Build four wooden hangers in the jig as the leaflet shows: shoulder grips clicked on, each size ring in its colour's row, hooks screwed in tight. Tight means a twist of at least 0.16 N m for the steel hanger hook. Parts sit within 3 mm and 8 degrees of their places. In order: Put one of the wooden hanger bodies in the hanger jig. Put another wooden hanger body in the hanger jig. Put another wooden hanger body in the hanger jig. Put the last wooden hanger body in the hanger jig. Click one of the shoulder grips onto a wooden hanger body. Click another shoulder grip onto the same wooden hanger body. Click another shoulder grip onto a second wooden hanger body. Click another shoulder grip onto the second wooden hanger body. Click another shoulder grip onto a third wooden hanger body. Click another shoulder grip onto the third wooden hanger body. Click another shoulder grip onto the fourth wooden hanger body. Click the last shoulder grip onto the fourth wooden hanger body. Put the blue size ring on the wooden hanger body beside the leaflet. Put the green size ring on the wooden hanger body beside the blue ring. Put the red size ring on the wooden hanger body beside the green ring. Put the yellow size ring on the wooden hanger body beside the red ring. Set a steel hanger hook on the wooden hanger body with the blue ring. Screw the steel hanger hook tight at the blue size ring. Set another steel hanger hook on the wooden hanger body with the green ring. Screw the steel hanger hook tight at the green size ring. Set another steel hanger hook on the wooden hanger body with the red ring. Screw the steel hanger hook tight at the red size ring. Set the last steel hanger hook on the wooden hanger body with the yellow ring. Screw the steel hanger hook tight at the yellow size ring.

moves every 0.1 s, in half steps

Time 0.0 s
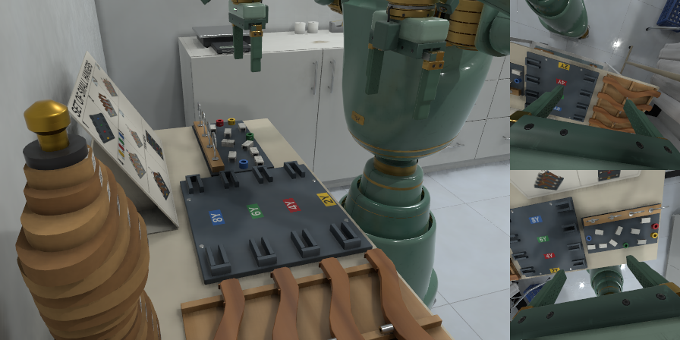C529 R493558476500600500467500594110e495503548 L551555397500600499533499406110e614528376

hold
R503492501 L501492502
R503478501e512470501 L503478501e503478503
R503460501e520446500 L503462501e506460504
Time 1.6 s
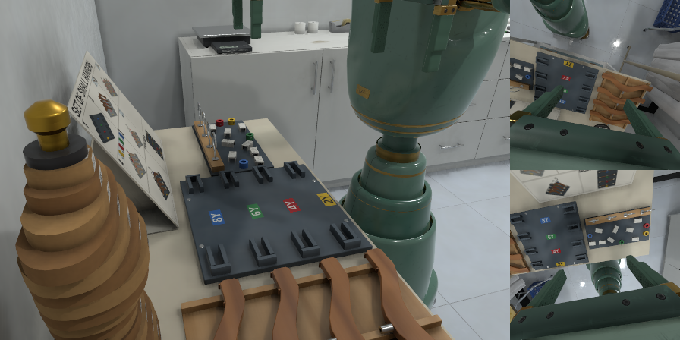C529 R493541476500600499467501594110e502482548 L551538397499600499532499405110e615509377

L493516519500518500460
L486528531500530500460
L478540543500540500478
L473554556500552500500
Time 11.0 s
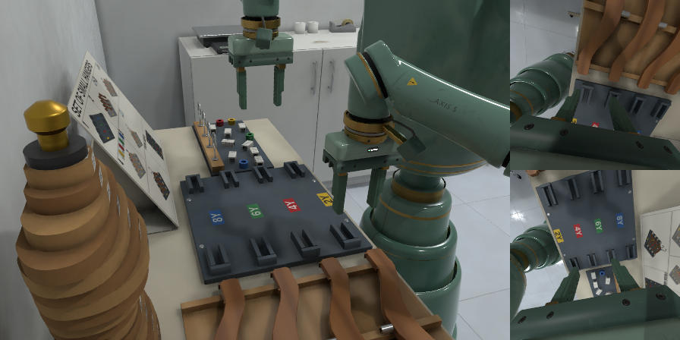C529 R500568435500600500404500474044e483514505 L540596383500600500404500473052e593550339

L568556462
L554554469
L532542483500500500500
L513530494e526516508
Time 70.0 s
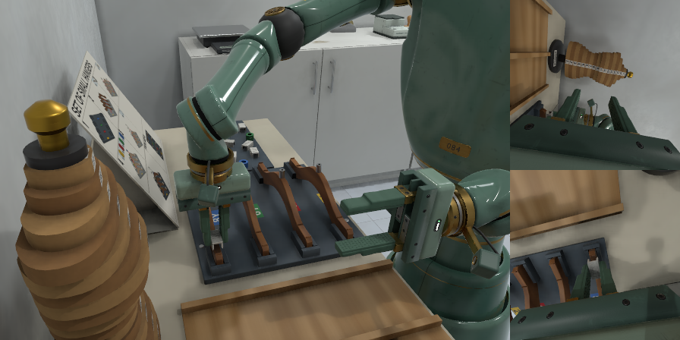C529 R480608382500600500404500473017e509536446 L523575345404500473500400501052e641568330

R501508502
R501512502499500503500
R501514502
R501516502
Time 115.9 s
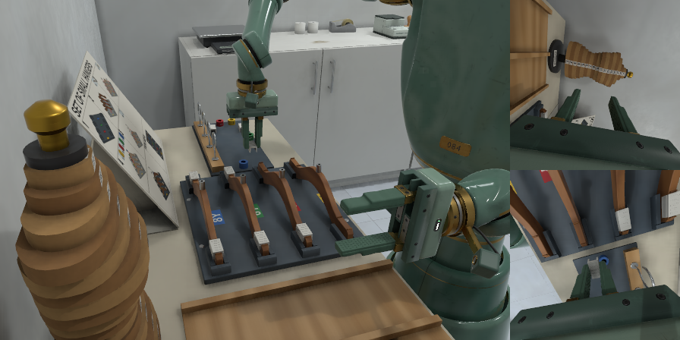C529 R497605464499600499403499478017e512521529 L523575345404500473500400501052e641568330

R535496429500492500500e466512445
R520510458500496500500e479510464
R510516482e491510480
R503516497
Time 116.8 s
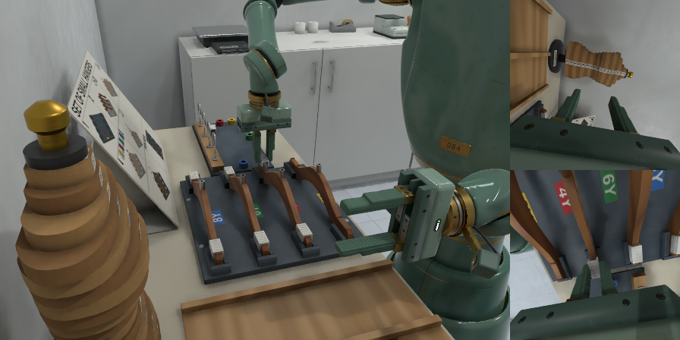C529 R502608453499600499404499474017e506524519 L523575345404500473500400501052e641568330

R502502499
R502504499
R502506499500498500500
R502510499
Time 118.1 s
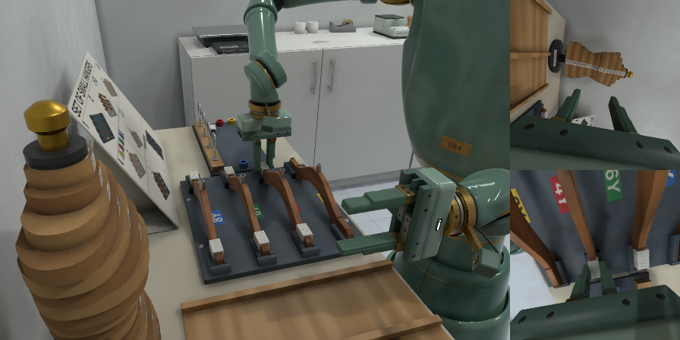C529 R502613452499600499404499473018e506526518 L523575346404500473500400501052e641568330

R500510500
R500506500
R500500500
hold
hold
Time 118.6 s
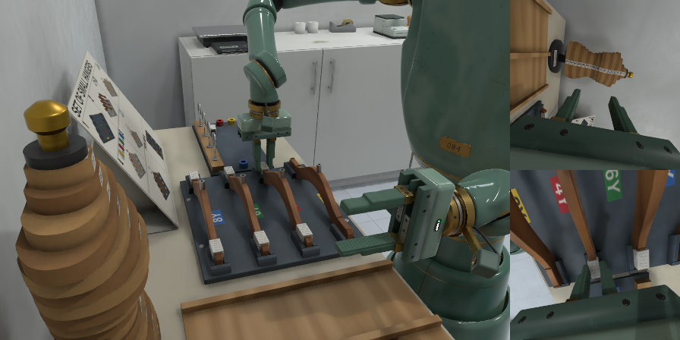C529 R502613452500600499404499473018e506526518 L523575345404500473500400501052e641568330

hold
R500500500500500500512
hold
hold
hold
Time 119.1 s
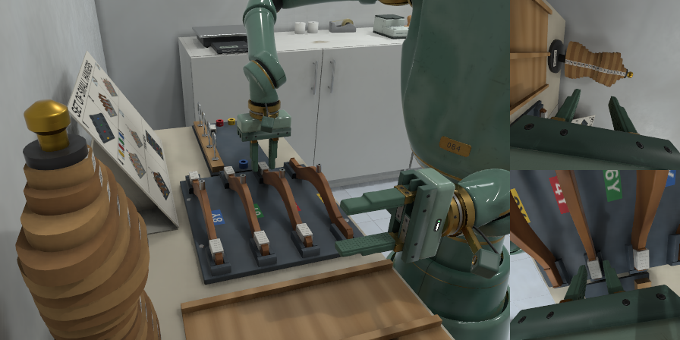C529 R502613452500600499404499473030e506526518 L523575345404500473500400501052e641568330

R503496501
R501484502
R498472510
R493472538500502500500
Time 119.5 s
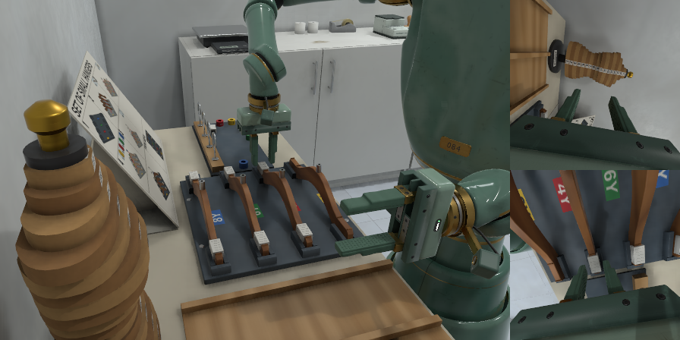C529 R502609454499600499404499473030e507525520 L523575345404500473500400501052e641568330

R488478569
R484488593500504500500
R480498609500504500500
R479502613500504500500
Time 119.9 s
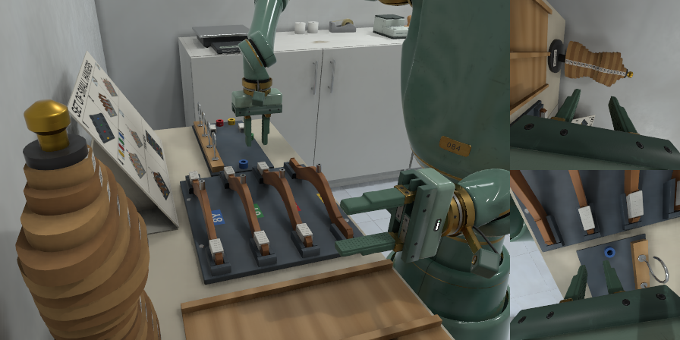C529 R498607476499600499403499476030e517520535 L523575345404500473500400501052e641568330

R479502613502504499500
R478502616502504499500
R479502613500504500500e559478548
R479502613500506500500e555484538
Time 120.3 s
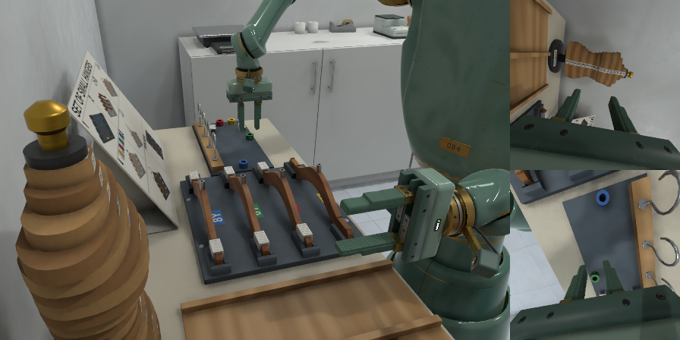C529 R493607501500600499402499479030e531514548 L523575345404500473500400501052e641568330

R478500614e553488533
R480502610503504501500
R481506603503504501500
R487514572
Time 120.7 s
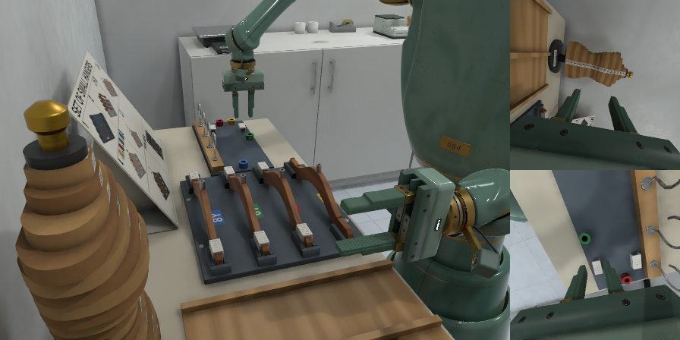C529 R489608524499600500402499482030e540512553 L523575345404500473500400501052e641568330

R492520539
R496520515
R500516504
hold
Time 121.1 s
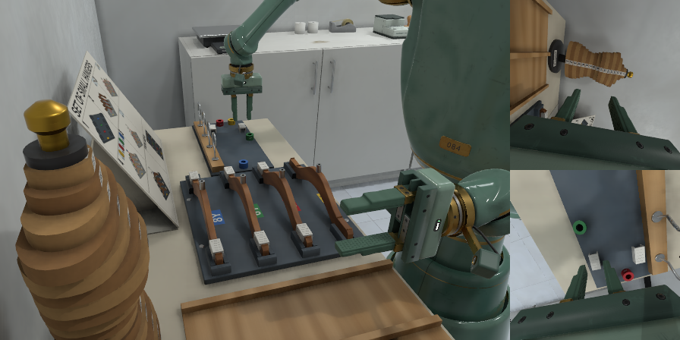C529 R488612528499600500402499482030e539512552 L523575345404500473500400501052e641568330

R502502499
hold
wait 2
R499506498500502500500
R499516498
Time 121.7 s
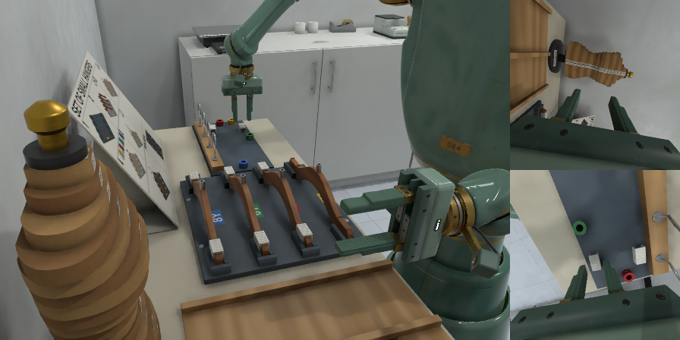C529 R488613527499600500402499483030e539512552 L523575345404500473500400501052e641568330

R500522500500502500500
R500526500
R500522500
R500514500
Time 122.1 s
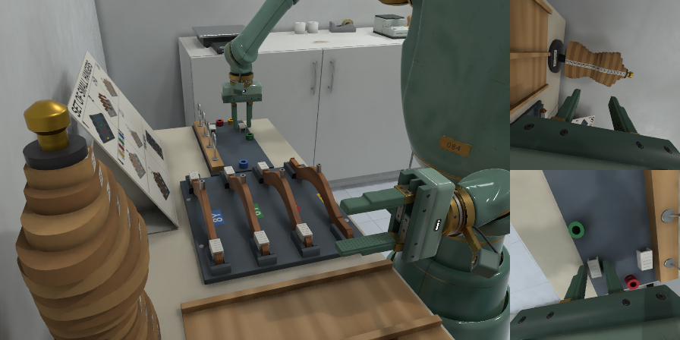C529 R488618527499600500401499483030e535514550 L523575345404500473500400501052e641568330

R501508502
hold
hold
R501498497500500500479
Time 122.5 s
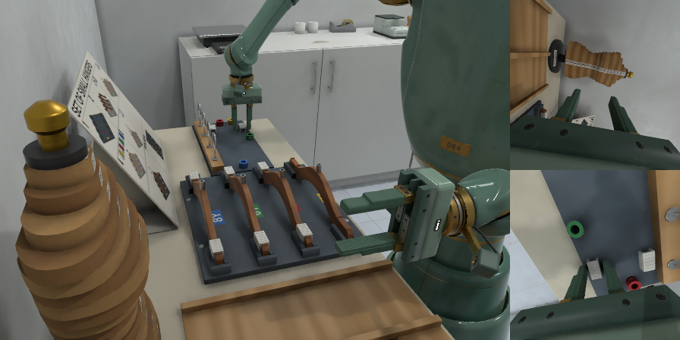C529 R488620527499600500401499483030e535514550 L523575345404500473500400501052e641568330

hold
R500500500
hold
hold
hold
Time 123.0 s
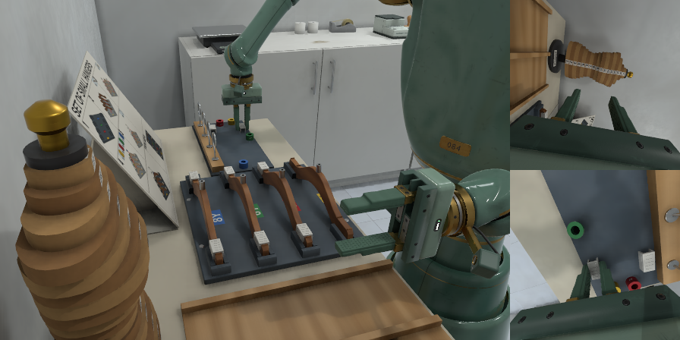C529 R488620527499600500401499483017e535514550 L523575345404500473500400501052e641568330

R500486500
R504472494
R513464470
R524462443e515498509
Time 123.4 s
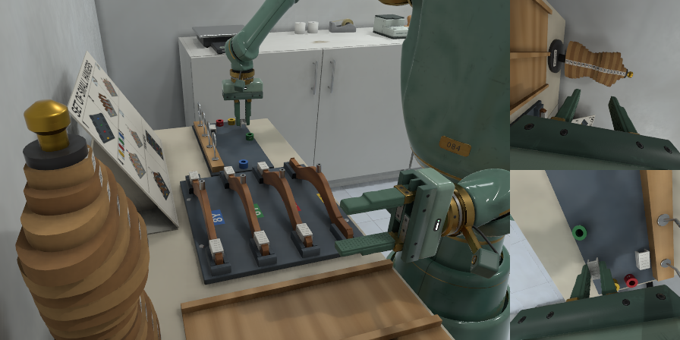C529 R489614524499600500401499484017e537512551 L523575346404500473500400501052e641568330

R532466417500498500500e505502502
R540472400e489504494
R544476394499496498500
R543476392
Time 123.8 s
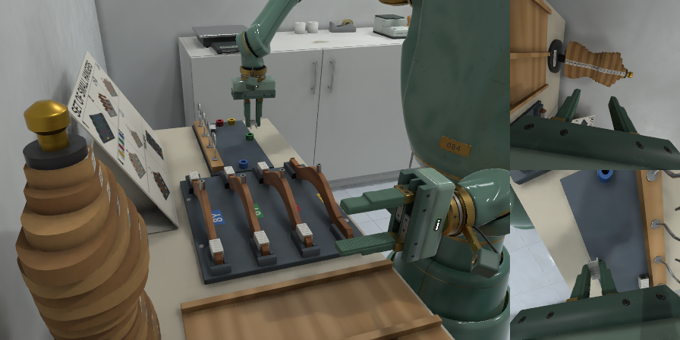C529 R497608503499600500402499482017e536513551 L523575345404500473500400501052e641568330

R544476394499498498500
R544476394499498498500
R543476392500496500500
R543476392
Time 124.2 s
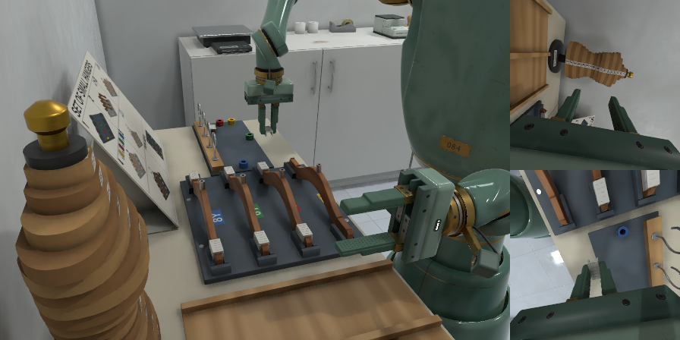C529 R507602480499600500402499480017e524517542 L523575345404500473500400501052e641568330

R543474392499498498500
R543474392499498498500
R543476392e430516407
R544476394498498501500e435508393
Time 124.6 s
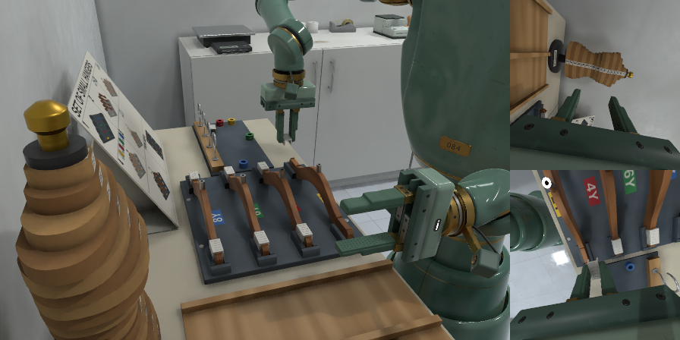C529 R516597455500600500402500478017e509522524 L523575345404500473500400501052e641568330

R544476394498496501500
R543480392
R543488392499498498500
R543498392
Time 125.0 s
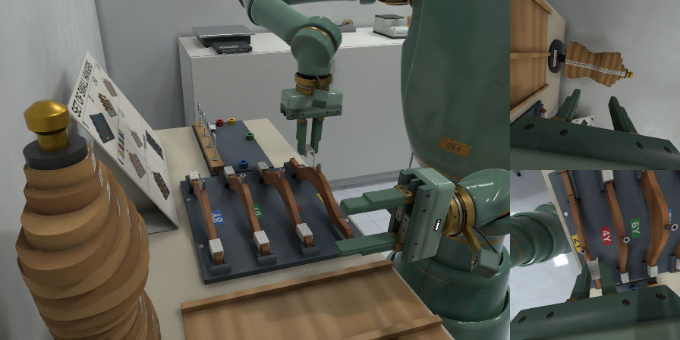C529 R525593431500600500403500476017e498523496 L523575345404500473500400501052e641568330

R541512393498498501500
R541526397498496501500
R541538402
R535546409497498499500
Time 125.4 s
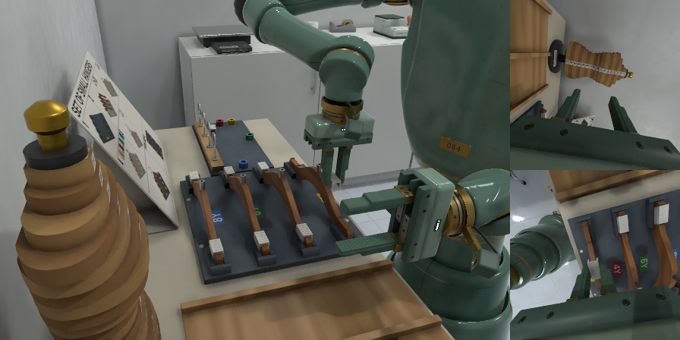C529 R534598408499600501403499474017e499527468 L523575345404500473500400501052e641568330

R525546435
R515540465
R505530487
R501520497
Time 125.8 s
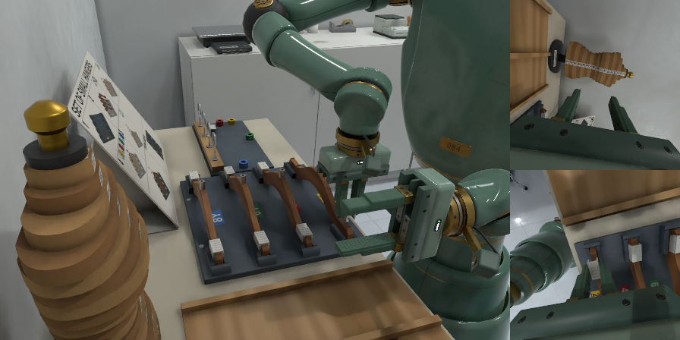C529 R538607398500600500404500474017e503534459 L523575345404500473500400501052e641568330

R498510501
hold
hold
hold
hold
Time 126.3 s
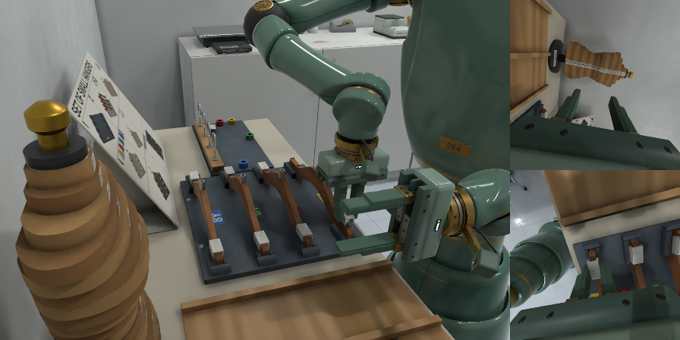C529 R538608398500600499404500474017e503535459 L523575345404500473500400501052e641568330

R500502500
R500506500
R502510499502500499500
R502512499
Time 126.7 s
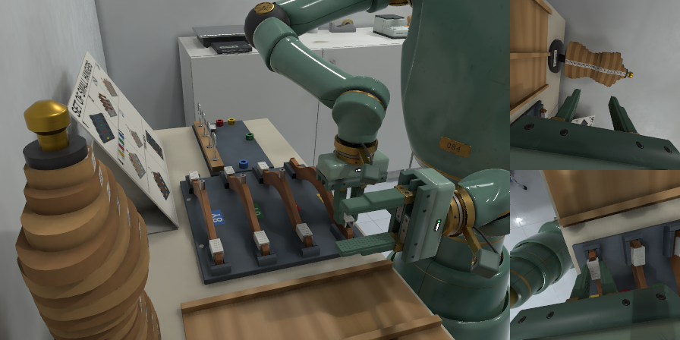C529 R538610398500600500404500474018e504536458 L523575345404500473500400501052e641568330

R500514500
R500518500
R500520500
R500520500
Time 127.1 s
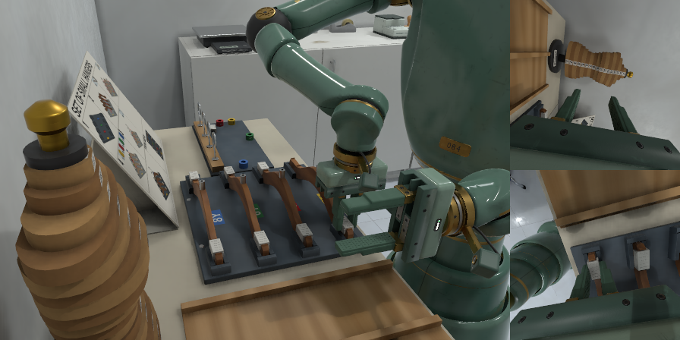C529 R538613398500600500404500474018e504538458 L523575345404500473500400501052e641568330

R501522502
R500524500
R500524500
hold
R500520500
R500514500
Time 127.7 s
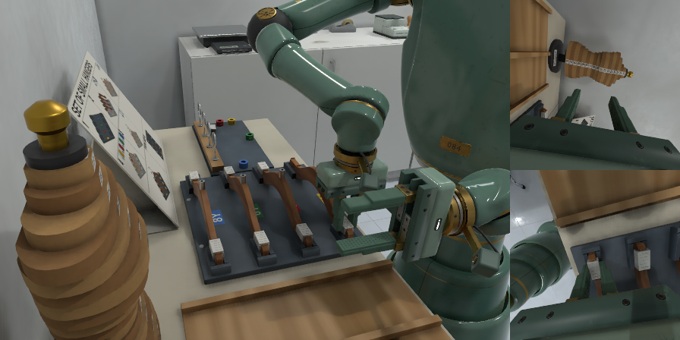C529 R538613398500600500404500474018e505538458 L523575346404500473500400501052e641568330

R500508500
R500504500
R500502500
hold
hold
R500500500
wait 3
